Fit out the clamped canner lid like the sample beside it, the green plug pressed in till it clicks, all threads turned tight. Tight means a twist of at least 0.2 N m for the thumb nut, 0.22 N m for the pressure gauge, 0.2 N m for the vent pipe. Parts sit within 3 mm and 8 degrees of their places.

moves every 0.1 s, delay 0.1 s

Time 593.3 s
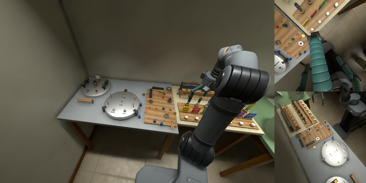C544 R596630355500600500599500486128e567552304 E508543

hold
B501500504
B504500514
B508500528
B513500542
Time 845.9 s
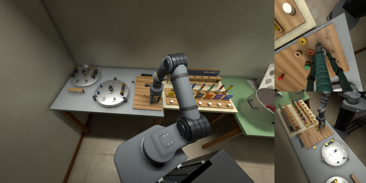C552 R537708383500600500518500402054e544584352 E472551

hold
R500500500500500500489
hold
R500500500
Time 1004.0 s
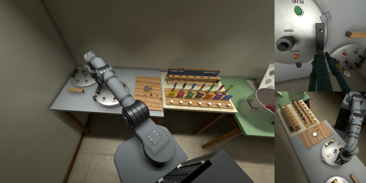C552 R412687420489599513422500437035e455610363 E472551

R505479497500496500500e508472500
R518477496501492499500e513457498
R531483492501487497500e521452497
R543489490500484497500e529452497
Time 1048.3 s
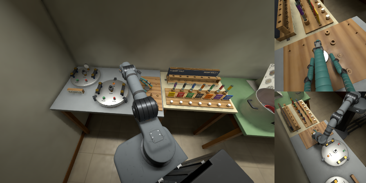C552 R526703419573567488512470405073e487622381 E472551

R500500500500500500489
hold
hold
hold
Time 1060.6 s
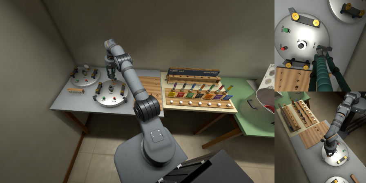C552 R441675429483598502421485559033e480599375 E472551

R501507500
R501514501501500499500
R501516501
R500512500
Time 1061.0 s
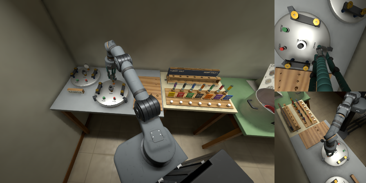C552 R441679429484599502420485559033e480600375 E472551

R500507500
hold
hold
hold
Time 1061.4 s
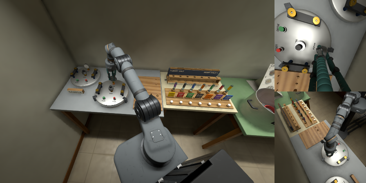C552 R441681429484599503420485559033e480601375 E472551

R500502500
R500505500
R500507500
R500508500
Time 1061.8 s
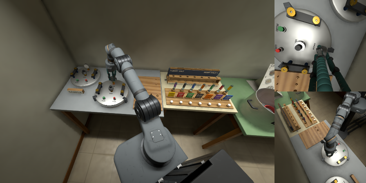C552 R441683429484599503420485559033e480601375 E472551

hold
R501502501
hold
hold
R499501501498522499508
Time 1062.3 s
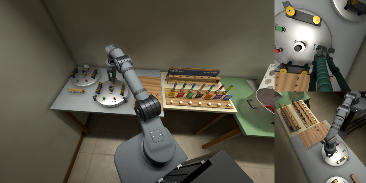C552 R441684429483599502420485559033e480602376 E472551

R498501501495543499500
R498501502494552499500
R498501502494553500500
R498501502494553500500
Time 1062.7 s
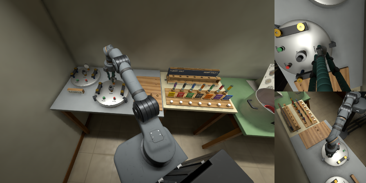C552 R440684430488599506476491597034e476601374 E472551

R499500502495553501500
R499500503496553502500
R500500503496553502500
R500500502497553503500
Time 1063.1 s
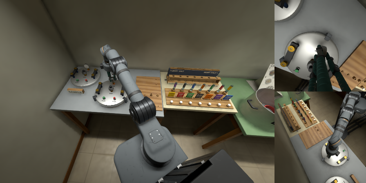C552 R439684431494599508551496586035e472604373 E472551

R501499502498553503500
R501499502498553505500
R502499502498553506500
R502500501497553507500
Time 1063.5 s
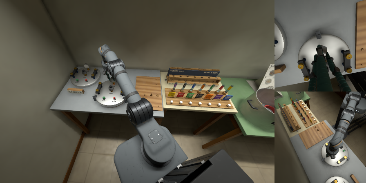C552 R440684431497599510594500534035e470606372 E472551

R502500501497553507500
R503500500498554507500
R502500500498553506500
R502500499498552506500e497508497
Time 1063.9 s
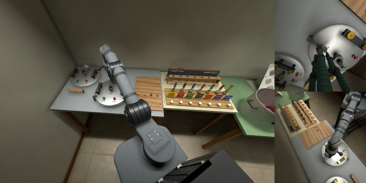C552 R441684432496599509590508457035e470608372 E472551

R502500499498553506500
R502500499498553505500
R501500498498552504500
R501500498498552505500
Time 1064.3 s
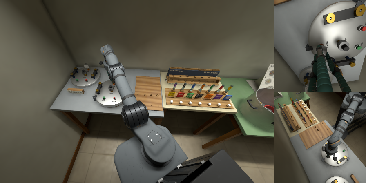C552 R442684431495600508533510406034e469612371 E472551

R501499498498552505500
R500499498498552504500e497503497
R500500498498552505500
R500500498498553506500e499496496
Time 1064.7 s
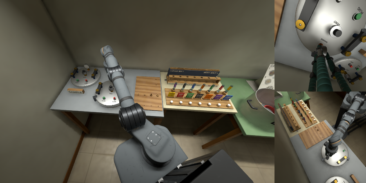C552 R442686430496599510449506414034e467616368 E472551

R500500498497549506500
R500499499498531505500
hold
R501499501500502502500
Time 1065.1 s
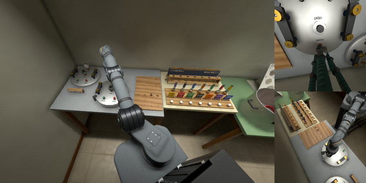C552 R442684429497600509415503447035e467613367 E472551

hold
hold
R501499501500500502540
hold
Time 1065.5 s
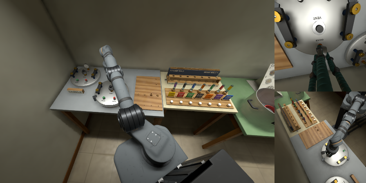C552 R442684429497600509415502447035e467613368 E472551

hold
hold
R499501500
hold
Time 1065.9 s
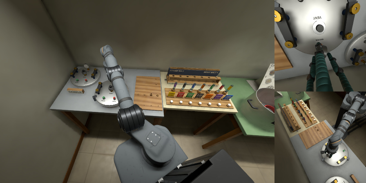C552 R442684430495599509415501447060e467613368 E472551

hold
hold
R499500500500496500500
R497500501501477498500
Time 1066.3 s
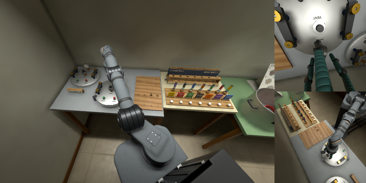C552 R442684430495599509416501445075e467613368 E472551

R495499502502456496500
R496500502502446495500
R498500501503445495500
R500500500503444495500
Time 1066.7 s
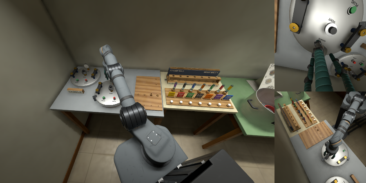C552 R441684430495599509473508404075e467609369 E472551

R499499499503444495500
R500500500503444495500
R500500501502444495500
R500500501502444495500e503497503
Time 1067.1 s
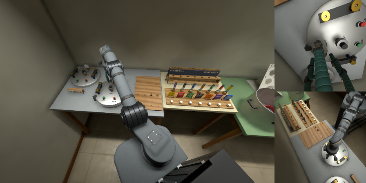C552 R441684430495599509545511411075e468606369 E472551

R500500501503444495500
R500500500503444495500
R499500499503444495500
R501500500502444495500
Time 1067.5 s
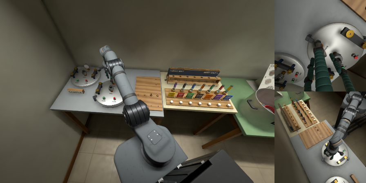C552 R441685430495599509596507474075e469604370 E472551

R501500500502443494500
R500500500503444494500
R500499500503444495500
R500499500502444495500
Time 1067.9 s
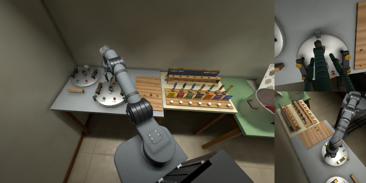C552 R441685430495599510577497563075e471601372 E472551

R500500500502445495500
R499501499502445495500
R498501498502448495481
R502500498502466497500
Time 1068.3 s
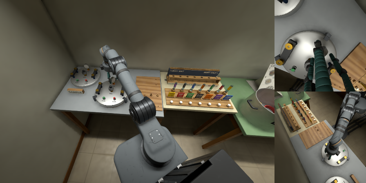C552 R440685430495599509508491599075e472602372 E472551

R507500498501488499460
R506500499500499500461
hold
R500500500
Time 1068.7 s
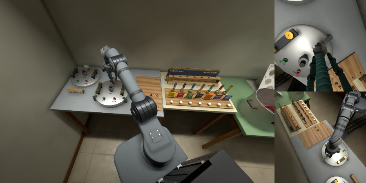C552 R442685429495599509497490599045e474599372 E472551

hold
R500500500500500500500
hold
hold
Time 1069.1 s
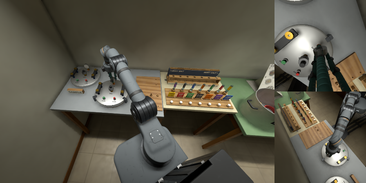C552 R442685429496599509497491600035e474599372 E472551

R500500500500503501500
R500500499499522503500
R499500499498543505500
R498500498498554507500
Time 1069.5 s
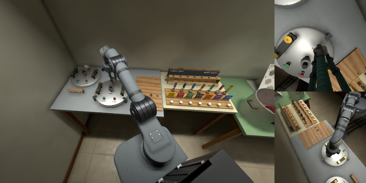C552 R442685429497600509528492596036e473600371 E472551

R498500499498556507500
R498500499498556507500
R498500500498556507500
R499500500499555507500
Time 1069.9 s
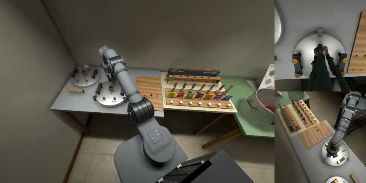C552 R441685428496600508589500545036e471601371 E472551

R499500500499556506500
R499500500498556505500
R499500501498556505500
R499500501498556505500
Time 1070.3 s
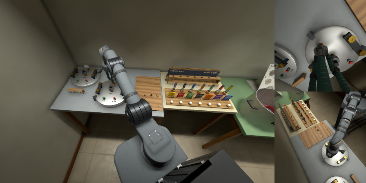C552 R439685429495599509594508467034e469602370 E472551

R500500501498556505500
R500500501497555505500e496514499
R500500501497555505500
R500500501497556506500
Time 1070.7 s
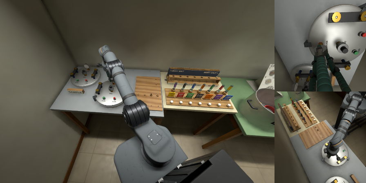C552 R439685430496599510550510414034e468606370 E472551

R501500501497556506500
R502500501497556507500
R502500501497556507500
R502500500497556507500
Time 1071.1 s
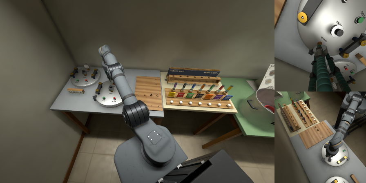C552 R440685431497599510461508408035e468612371 E472551

R502500500497556507500
R502500499498556507500e500503499
R502500499498552506500
R501500499499533504500
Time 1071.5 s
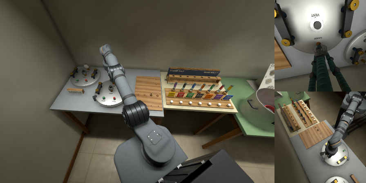C552 R441683432496599509407499464035e469613371 E472551

hold
R499500500500503500500
hold
hold
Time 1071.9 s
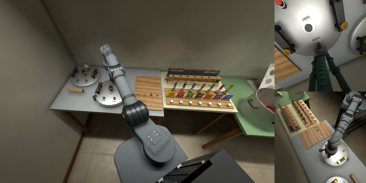C552 R441684432495600509403498474035e469614371 E472551

R499500500501500500540
R499500500501500500540
R499500500500500500540
hold
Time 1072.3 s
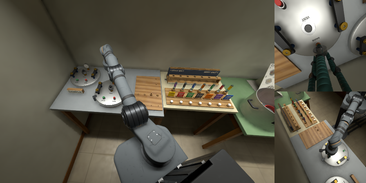C552 R441684432495599509403498474044e468614371 E472551

R501500501
hold
hold
hold
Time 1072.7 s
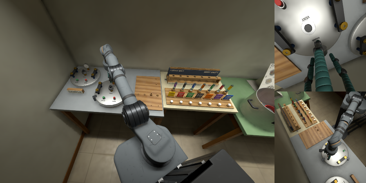C552 R441684432495599509403498474076e469614371 E472551

R500500500501496500500
R500500497501476498500
R499500494502454496500e496494494
R500500496503443494500
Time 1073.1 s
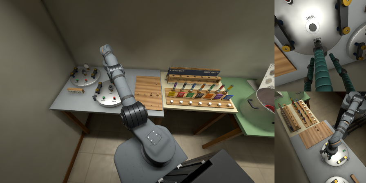C552 R441684431495599509418501443076e468613370 E472551

R500501498503441494500
R500501500503441494500
R500500501503441495500
R500499500502442495500
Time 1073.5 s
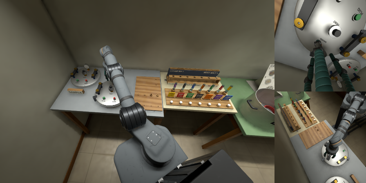C552 R441686430495599509491509401075e467609369 E472551

R500499500503442495500
R501500501503441495500
R500500500503442494500
R500500500503442494500
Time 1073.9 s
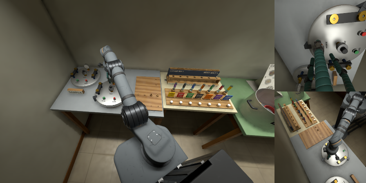C552 R441685430495599510571510430075e469604370 E472551

R500500500502442495500
R500500500502442495500
R500500500503442495500
R500499500503442495500
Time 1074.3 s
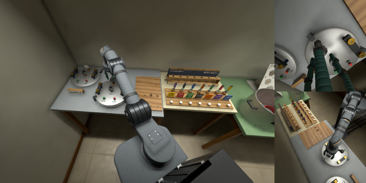C552 R441685430495599510600504509075e470602371 E472551

R500500500502442494500
R500500500502442494500
R500501500503442495500
R500500500503442495500
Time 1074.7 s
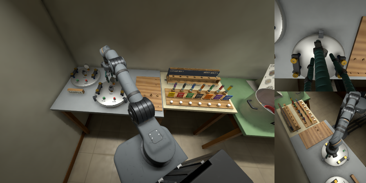C552 R441685430495599510558495582075e472601372 E472551

R500500499502441494500
R500500500502441494500
R501500501503442495500
R502500500503442495500
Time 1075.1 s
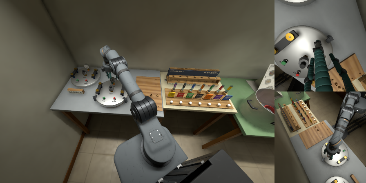C552 R441685430495599509475490596075e474602373 E472551

R503500500503445495481
R500500497501466496500
R496500494500488499460
R496501494500499500461
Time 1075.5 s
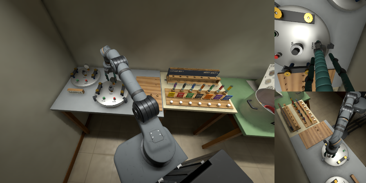C552 R441685429495599509430490570066e474602373 E472551

R499500498500501500500
hold
hold
hold
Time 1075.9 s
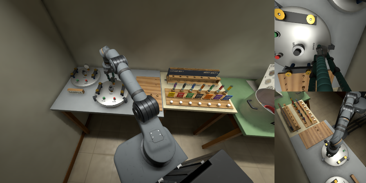C552 R441685429495599509430490570036e474601372 E472551

hold
hold
R500501500501504500500
R499501500500524502500
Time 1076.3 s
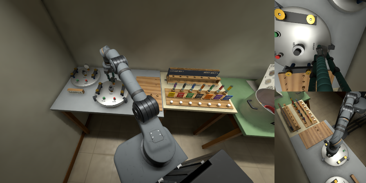C552 R441685429495600509430490571035e474601372 E472551

R498500501498546504500
R497500502498556505500
R498501502498558505500
R498501503498559505500
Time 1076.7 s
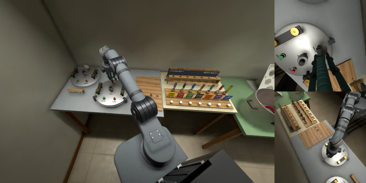C552 R440685429495599509499491600034e472602372 E472551

R499500503497558506500
R500500503497558506500
R501500503497558506500
R502500503498558506500
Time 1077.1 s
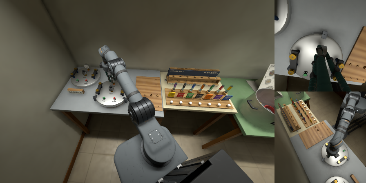C552 R439685430497600509575496566034e470606372 E472551

R503501503498558507500
R503501503497559507500
R504501502497559507500
R505501501497559507500
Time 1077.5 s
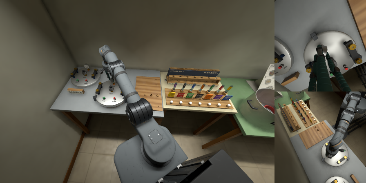C552 R440685431496600509599505486035e470609372 E472551

R505501500498559507500e497506496
R504501499498559506500e496507495
R504501498497558505500e498508496
R504501498497558505500
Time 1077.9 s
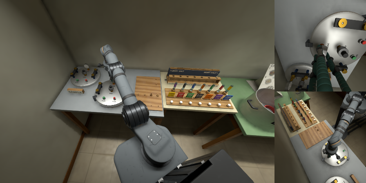C552 R442685432495599509561510421035e469610371 E472551

R503501497497558505500
R502501497498558504500
R502500496497558505500
R501500496497558505500e498503495
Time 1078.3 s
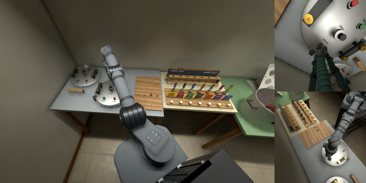C552 R443685431495599510469508405034e468614369 E472551

R500500496497558506500e498503496
R500500496497558506500e499500497
R499500497497554507500e501501498
R500500498498534506500
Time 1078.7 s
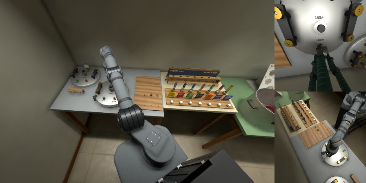C552 R442685429497599510409502459036e466614367 E472551

R501500499499514504500
hold
hold
R502499500500500502540
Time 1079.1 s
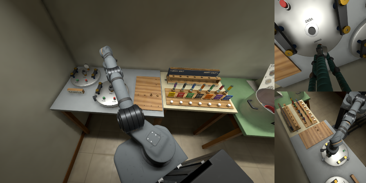C552 R442685429497600509404500471036e466615367 E472551

hold
hold
hold
hold
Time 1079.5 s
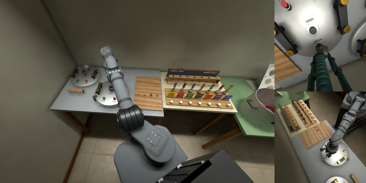C552 R442685429496599509404498471052e466615367 E472551

R499501501
hold
hold
R500500500500496500500
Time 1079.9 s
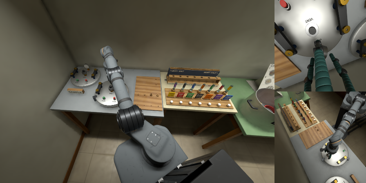C552 R442685429495599509404498471076e467615367 E472551

R497500502501475498500
R495499504502454496500
R496499503503444495500
R499500501503442494500
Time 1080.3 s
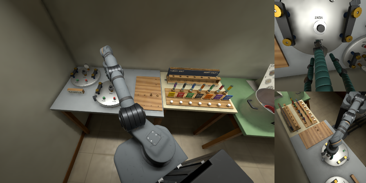C552 R441685430495599509435504424076e467612369 E472551

R499500500503442494500
R500499500503441495500
R501500501502441495500
R500500500503442495500
